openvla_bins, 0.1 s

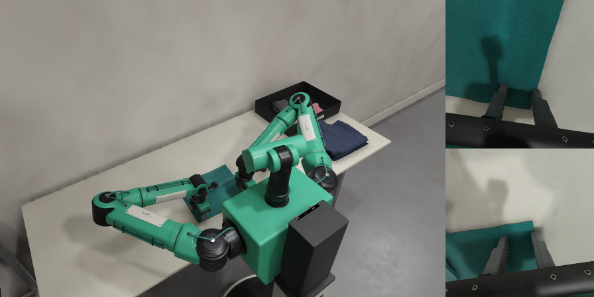R 110 226 1530, 3 76 65, 51 54 -66, 36. L -99 310 1445, 3 75 66, 51 55 -66, 37. Base. Camera 2039, -3 -76 -65

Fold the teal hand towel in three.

128 128 129 128 128 128 68 128 128 128 128 128 128 72 128 128 128
